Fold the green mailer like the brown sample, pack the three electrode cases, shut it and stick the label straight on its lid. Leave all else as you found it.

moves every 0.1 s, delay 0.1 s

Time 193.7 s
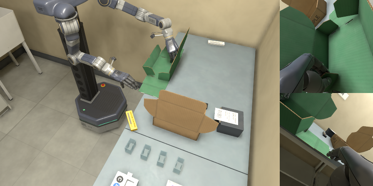C549 R482732464547585476576448462096t515487623i521605624m504607626r487607621l472603603e381718535 L557716521532595504490499600000t515458623i520445625m505448624r488451621l477452608e505682610

R503532491496504493500
R502514494
R502503497
R502501498500500500500
hold
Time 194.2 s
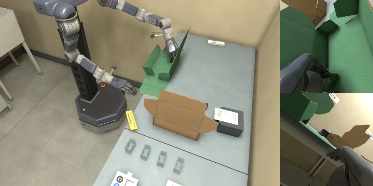C549 R482741462554579471569439462096t515487623i521605624m504607626r487607621l472603603e378717534 L557716521532595504490499599000t515457623i520445625m505448624r488451621l477452608e505682611

hold
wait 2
R503502498
R504502498
hold
hold
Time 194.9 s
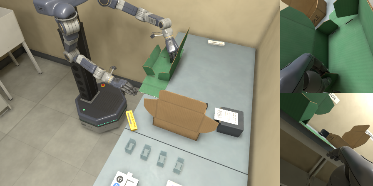C549 R483741462554579471569439462096t515487623i521605624m504607626r487607621l472603603e378718534 L557716521532595504490499600000t515457623i520445625m505448624r488451621l477452608e505682611

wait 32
R511511498
R521519497500501500500
R526515493
R526504489
R518485491498500496500
